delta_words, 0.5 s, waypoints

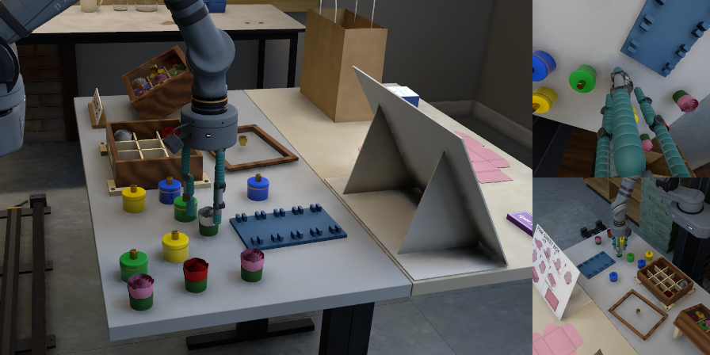R -78 584 1099, 1 100 0, 100 -1 5, 51. Base. Camera 1435, 2 42 91, 100 -5 0

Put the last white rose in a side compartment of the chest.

R close 15 B500501500
